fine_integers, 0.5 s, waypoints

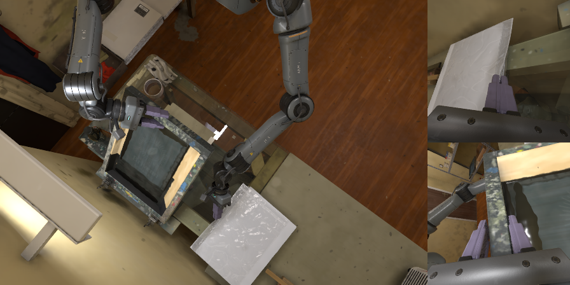R 532 141 1113, -47 74 -47, 71 0 -71, 36. L 687 487 816, 69 43 -58, -6 -76 -64, 2. Base. Camera 603 404 1967, -13 -10 -99, -61 80 0
53206,14138,111304,-16986,-11693,-465,3638,68653,48713,81589,-23127,4047,-9089,154,0,0,0

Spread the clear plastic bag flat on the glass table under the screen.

53267,14204,111382,-16975,-11689,-457,0,67963,47805,81729,-23128,3944,-9046,0,-10,14,2
